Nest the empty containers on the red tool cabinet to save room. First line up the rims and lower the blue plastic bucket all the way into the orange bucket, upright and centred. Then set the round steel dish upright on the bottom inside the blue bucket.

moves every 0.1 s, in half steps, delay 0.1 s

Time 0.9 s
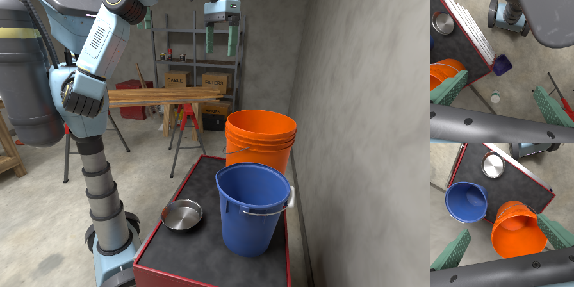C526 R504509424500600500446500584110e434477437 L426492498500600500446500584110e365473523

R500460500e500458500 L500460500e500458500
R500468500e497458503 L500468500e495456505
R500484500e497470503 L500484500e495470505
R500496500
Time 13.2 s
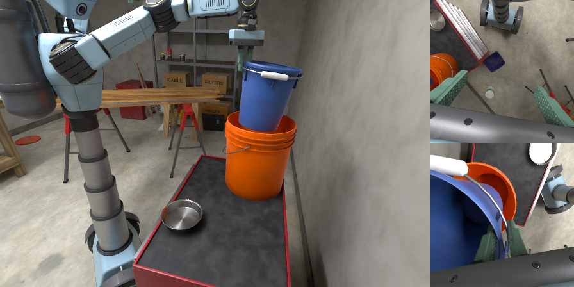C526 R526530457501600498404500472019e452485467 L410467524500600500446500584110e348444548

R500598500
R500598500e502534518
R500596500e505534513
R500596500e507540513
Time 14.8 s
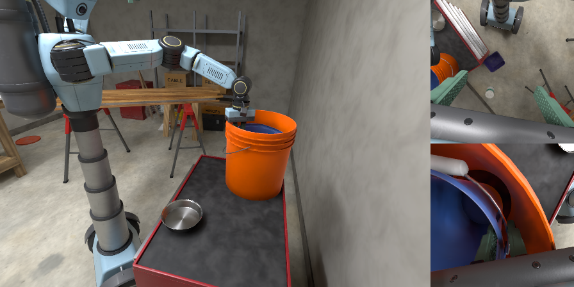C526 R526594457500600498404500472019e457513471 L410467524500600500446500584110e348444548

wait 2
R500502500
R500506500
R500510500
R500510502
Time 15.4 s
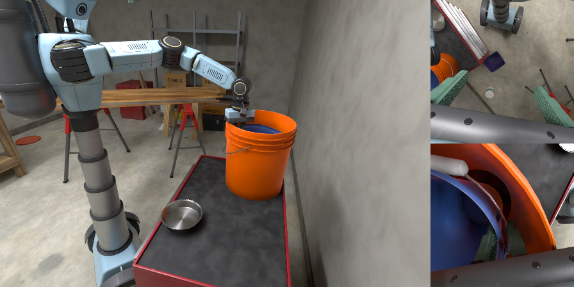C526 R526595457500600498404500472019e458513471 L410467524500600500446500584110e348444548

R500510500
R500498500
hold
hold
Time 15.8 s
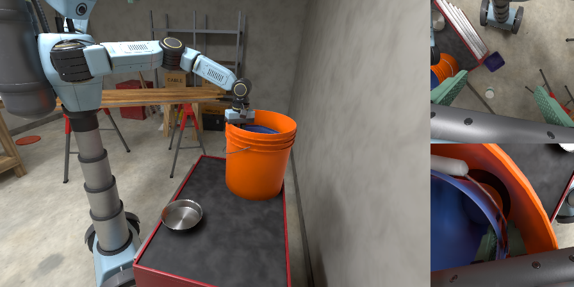C526 R526596457500600498404499472019e458514471 L410467524500600500446500584110e348444548

hold
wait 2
R502500500500500498510
R502500501500500498508
hold
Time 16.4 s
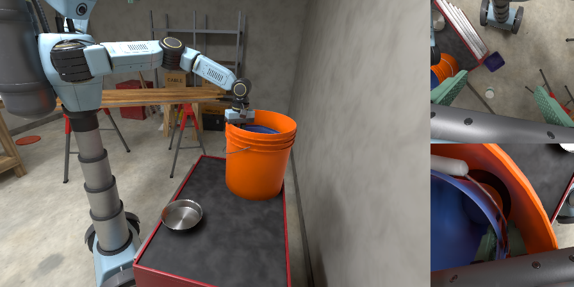C526 R526595457500600498404500472026e458514471 L410467524500600500446500584110e348444548

hold
hold
hold
R500472500
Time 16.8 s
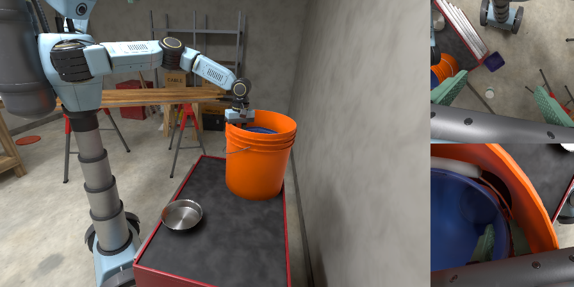C526 R526595457501600498404500472027e458514471 L410467524500600500446500584110e348444548

R500440500
R500412500
R496402499
R480414495502500500500
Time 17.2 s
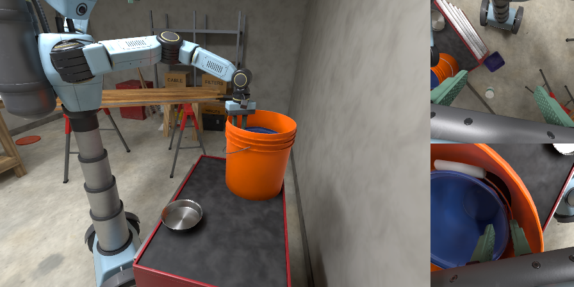C526 R526584457501600498404500472027e456507472 L410467524500600500446500584110e348444548

R463436491504498499507
R451466485503498497500
R452490487503500497500
R471500493
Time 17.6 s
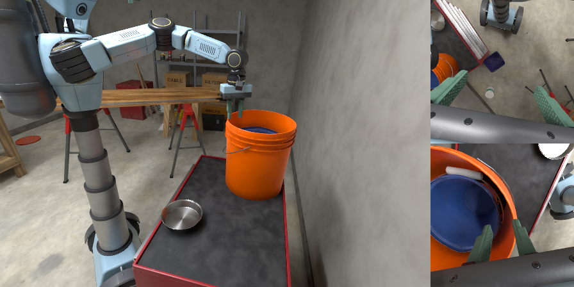C526 R519570455503600500404503472034e449497477 L410467524500600500446500584110e348444548

R493500498
R500502498
hold
hold
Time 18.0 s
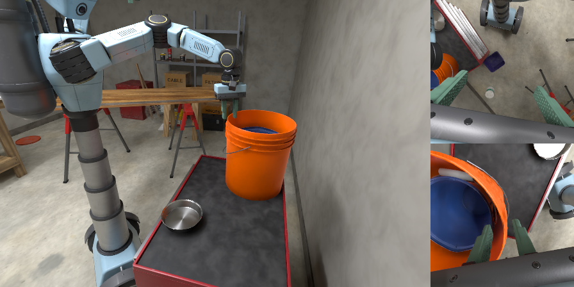C526 R516570454503600501404503472034e446495478 L410467524500600500446500584110e348444548

hold
hold
hold
hold
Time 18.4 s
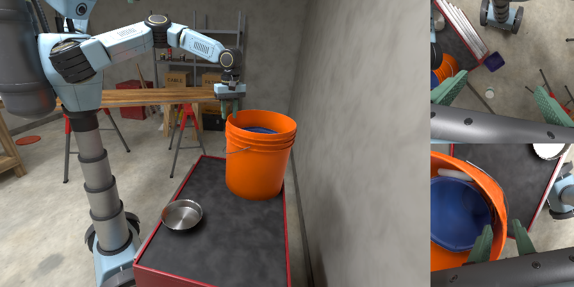C526 R515570454503600501404503472034e446495478 L410467524500600500446500584110e348444548

R502526500e507506496
R504554499
R504570499
R502572500
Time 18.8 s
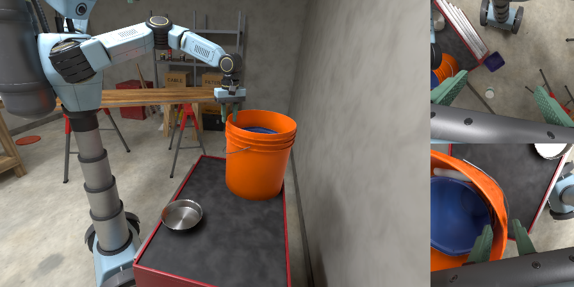C526 R516575454503600501404503472034e448497478 L410467524500600500446500584110e348444548

R500562500
R498546500
R498536500
R500532500
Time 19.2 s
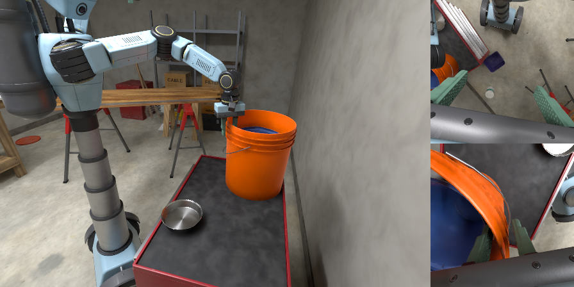C526 R516589454503600501404503472034e450505478 L410467524500600500446500584110e348444548

R500520500
R500506500
hold
R500500500500500498466
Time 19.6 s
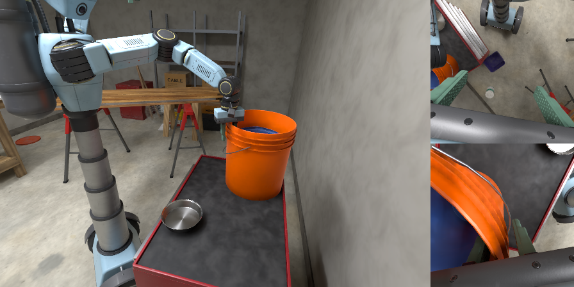C526 R516593454503600501404503472034e451507477 L410467524500600500446500584110e348444548

hold
hold
hold
R502498500
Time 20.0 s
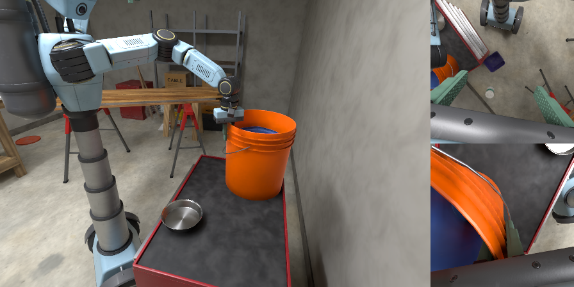C526 R516593454503600500404503472013e451507478 L410467524500600500446500584110e348444548

R502490500
R502480500
R502470501502500493500
R504468501
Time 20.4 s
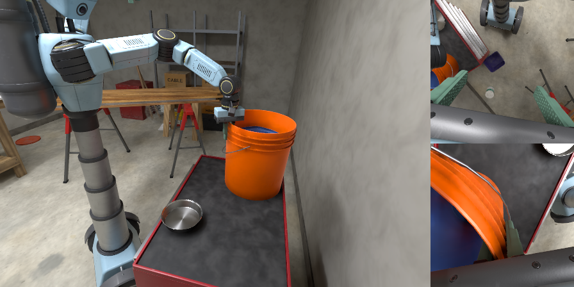C526 R515592454500600500404500472013e451507477 L410467524500600500446500584110e348444548

R507474502
R505476505
hold
R505488503505500486500
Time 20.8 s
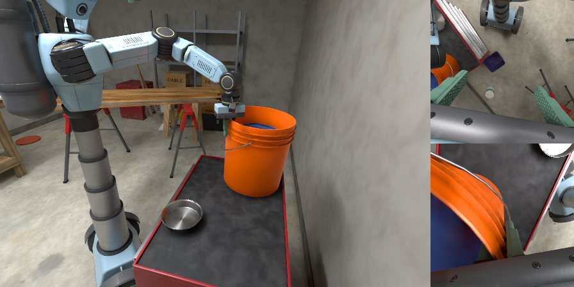C526 R515588454500600500404500472013e450505478 L410467524500600500446500584110e348444548

hold
R502490501505500486500
R500492502505500486500
hold
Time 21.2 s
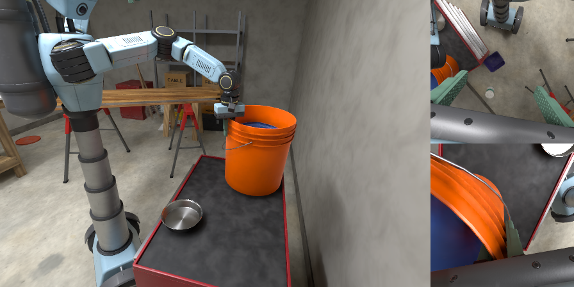C526 R515588454503600501404503472013e450504478 L410467524500600500446500584110e348444548

R503490503503500487500
hold
R505492503505498486500
hold
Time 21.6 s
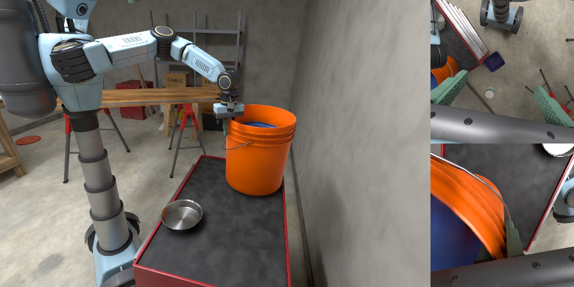C526 R516588454504600501404504472013e449504479 L410467524500600500446500584110e348444548

hold
hold
hold
R503490503
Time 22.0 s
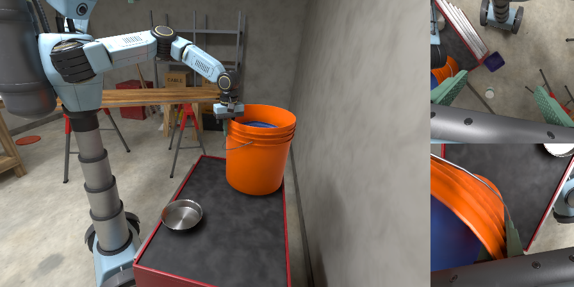C526 R516589454505600501404505471013e449504478 L410467524500600500446500584110e348444548

R505488505
hold
hold
R503492503
hold
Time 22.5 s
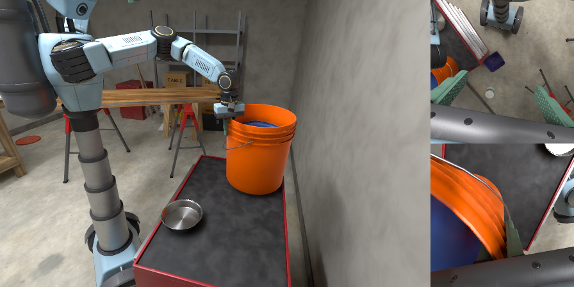C526 R516588454505600501404505471013e449504478 L410467524500600500446500584110e348444548

R492492500
R467492492
R442490483e475472514
R424490475500502492500e473454507
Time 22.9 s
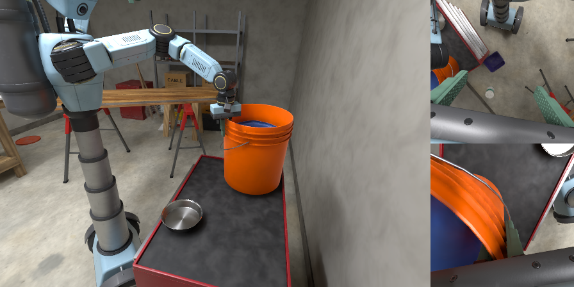C526 R511588453506600502404506471013e447503480 L411467524500600500446500584110e348444548

R415492473e474432494
R413492474e474430488
R413490474502500493500e477434483
R413492474e483432473
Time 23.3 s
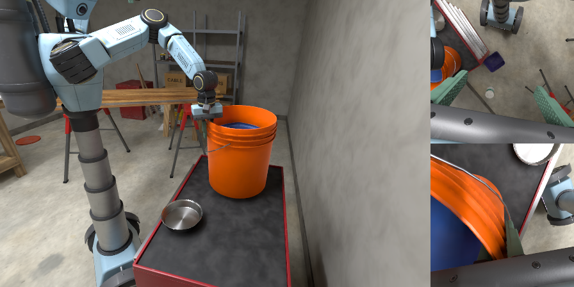C526 R493588446506600500404505472013e441491481 L410467523500600500446500584110e348444548

R418492477e488434466
R431492480502500491500e493442463
R449496486e495464472
R469504493e500492490
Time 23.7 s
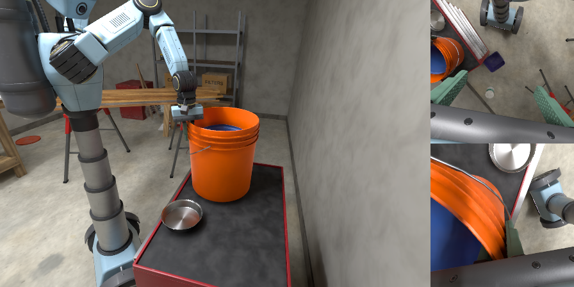C526 R476589440505600498404504471013e438478476 L410467523500600500446500584110e348444548

R487510499e504510499
R499514502e506516501
R503516503500500500521
hold
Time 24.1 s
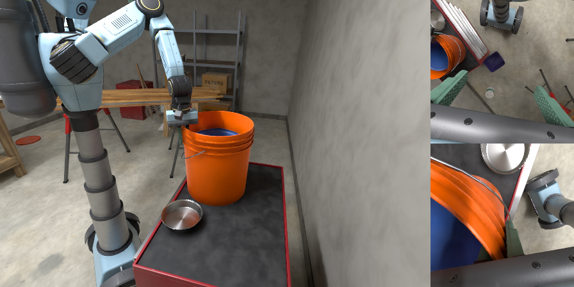C526 R472593439504600498404503472014e439480476 L410467524500600500446500584110e348444548

R499500504
hold
hold
hold
